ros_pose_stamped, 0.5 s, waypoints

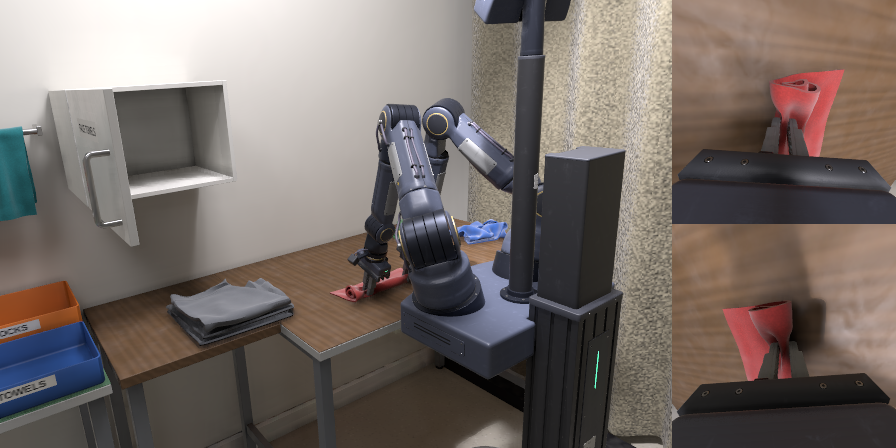R 449 -84 23, 31 1 -95, -95 1 -31, 14. L 451 77 23, 31 -1 -95, 95 1 31, 11. Base. Camera -707 957 665, 80 -53 -28, -57 -82 -6
right_pose: {position: {x: 0.4489, y: -0.0841, z: 0.0227}, orientation: {x: -0.696, y: 0.700, z: -0.110, w: 0.116}}
right_gripper: {position: 0.0144}
left_pose: {position: {x: 0.4514, y: 0.0766, z: 0.0228}, orientation: {x: 0.696, y: 0.701, z: 0.107, w: 0.116}}
left_gripper: {position: 0.0112}
base: {forward: 0.0000, left: 0.0000, turn_left: 0.000}

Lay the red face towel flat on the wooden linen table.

right_pose: {position: {x: 0.4441, y: -0.0861, z: 0.0276}, orientation: {x: -0.702, y: 0.709, z: -0.052, w: 0.052}}
right_gripper: {position: 0.0103}
left_pose: {position: {x: 0.4448, y: 0.0759, z: 0.0294}, orientation: {x: 0.705, y: 0.705, z: 0.053, w: 0.053}}
left_gripper: {position: 0.0080}
base: {forward: 0.0000, left: 0.0001, turn_left: 0.000}
